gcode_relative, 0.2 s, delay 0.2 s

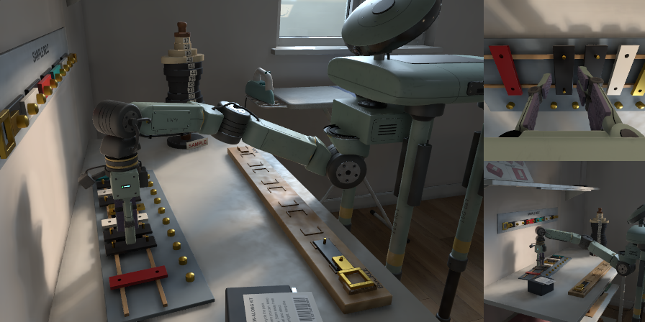R 834 170 61, 0 0 -100, 10 -100 0, 46. Base. Camera 809 947 514, -26 -89 -37, -96 27 2

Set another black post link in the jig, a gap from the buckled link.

G91 G1 X0.0 Y-0.1 Z-14.5 A0.0 B0.1 C0.2 S45.5
